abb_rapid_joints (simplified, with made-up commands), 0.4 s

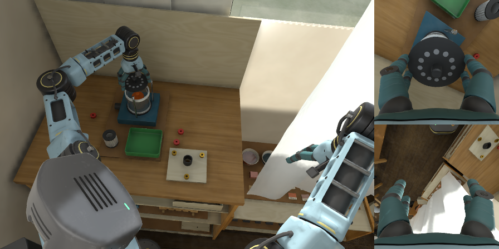R joints 131 -2 -136 30 -32 107 113, 560 -108 475, 0 0 -100, 0 100 0, 112, tips 19 -66 131, 19 66 131, -19 66 131, -19 -66 131. L joints 37 91 -34 75 90 -93 -20, 385 621 223, 0 0 -100, -100 8 0, 101, tips 19 58 132, 19 -59 133, -19 -59 132, -19 59 133. Torso joints 784. Base. Camera 137 -150 1052, 33 46 -82, 86 -51 5
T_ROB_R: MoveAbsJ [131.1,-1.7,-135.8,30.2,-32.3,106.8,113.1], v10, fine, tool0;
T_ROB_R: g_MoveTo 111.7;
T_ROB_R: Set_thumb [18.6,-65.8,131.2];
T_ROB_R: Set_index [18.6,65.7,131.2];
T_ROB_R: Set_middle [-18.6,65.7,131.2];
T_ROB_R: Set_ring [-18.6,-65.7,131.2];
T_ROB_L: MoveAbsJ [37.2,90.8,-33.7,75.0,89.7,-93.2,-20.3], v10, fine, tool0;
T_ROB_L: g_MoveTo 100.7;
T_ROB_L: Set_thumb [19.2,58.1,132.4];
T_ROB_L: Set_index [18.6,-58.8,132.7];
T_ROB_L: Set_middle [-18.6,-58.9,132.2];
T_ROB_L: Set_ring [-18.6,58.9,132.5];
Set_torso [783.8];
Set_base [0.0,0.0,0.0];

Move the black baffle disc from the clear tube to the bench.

T_ROB_R: MoveAbsJ [131.2,-1.5,-135.8,30.7,-32.3,106.5,113.3], v10, fine, tool0;
T_ROB_L: MoveAbsJ [43.9,114.0,-55.6,89.9,107.3,-81.1,-24.7], v300, fine, tool0;
T_ROB_L: g_MoveTo 86.2;
T_ROB_L: Set_thumb [18.5,38.5,134.8];
T_ROB_L: Set_index [18.6,-27.4,135.4];
T_ROB_L: Set_middle [-18.6,-26.1,134.6];
T_ROB_L: Set_ring [-18.6,27.1,135.0];
